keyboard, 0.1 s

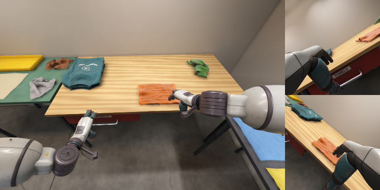R 189 539 377, -3 99 10, -28 -10 95, 119, tips 22 -12 152, 30 128 154, 6 128 155. L -281 633 326, -2 85 53, 4 53 -85, 86, tips 21 -6 153, 30 -112 155, 6 -113 155. Base. Head 0 49. Camera 1496, 0 75 66, 100 0 0

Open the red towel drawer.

R> x1 L> a3 f15 w1 i3 x18 thumb -1 -4 0 index 0 4 0 middle 0 3 0
